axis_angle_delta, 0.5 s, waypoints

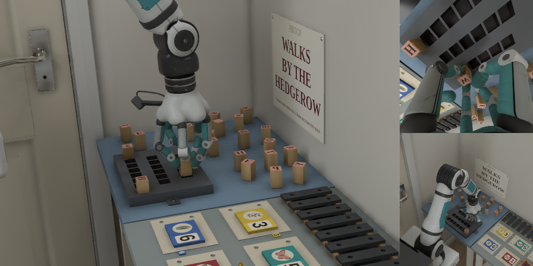R 521 47 53, 3 1 -100, 99 -12 2, 16, tips 0 -23 146, 26 -9 108, 7 10 147, -7 10 146, -26 -8 108. Camera 107 -1126 559, 33 88 -34, 93 -37 -6

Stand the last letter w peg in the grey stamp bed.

position: 0.0 0.0 -1.5; rotation: 0.10 -0.98 0.19 0.1; gripper: 0.1; thumb: 0.0 0.9 -0.5; index: 0.0 0.0 0.0; middle: -0.3 -0.7 -0.3; ring: 0.2 -0.6 -0.4; little: 0.0 0.0 0.0
